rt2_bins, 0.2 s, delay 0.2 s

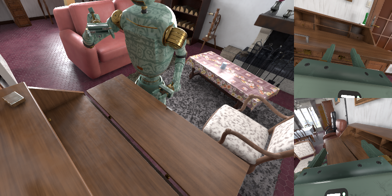R 461 -45 1107, 43 90 -10, 90 -43 5, 110. L 341 278 782, 98 -14 14, -14 -99 0, 50. Camera 923 606 1406, -58 -41 -70, -62 78 6

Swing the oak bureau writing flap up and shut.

0 127 128 128 128 128 128 0 128 128 128 128 128 128 138
